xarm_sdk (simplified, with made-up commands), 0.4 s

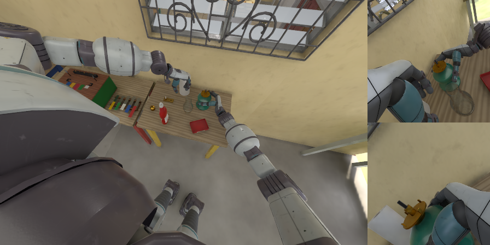R 721 210 84, 2 96 -26, 100 -2 -1, 99, tips 21 -9 153, 29 111 155, 6 109 155. L 609 345 208, -1 0 -100, -87 49 1, 46, tips 21 -25 153, 34 -91 154, 9 -92 154. Base. Camera 131 33 834, 39 24 -89, 52 -85 0
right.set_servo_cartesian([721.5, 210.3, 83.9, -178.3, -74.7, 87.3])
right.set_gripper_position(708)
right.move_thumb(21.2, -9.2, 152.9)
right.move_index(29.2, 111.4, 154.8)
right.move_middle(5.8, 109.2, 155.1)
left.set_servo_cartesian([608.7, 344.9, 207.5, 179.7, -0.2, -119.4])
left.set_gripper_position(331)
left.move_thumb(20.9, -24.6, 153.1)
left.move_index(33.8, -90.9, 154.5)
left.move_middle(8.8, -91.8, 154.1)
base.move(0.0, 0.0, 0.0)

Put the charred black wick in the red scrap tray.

right.set_servo_cartesian([722.4, 209.7, 83.9, -177.8, -74.7, 86.9])
right.set_gripper_position(602)
right.move_thumb(23.1, 24.9, 157.0)
right.move_index(28.7, 81.1, 152.7)
right.move_middle(6.2, 94.8, 153.7)
left.set_servo_cartesian([669.5, 264.0, 224.1, 180.0, -0.4, -125.7])
left.set_gripper_position(332)
left.move_thumb(21.1, -24.7, 153.2)
left.move_index(33.8, -91.9, 154.3)
left.move_middle(8.8, -91.6, 154.0)
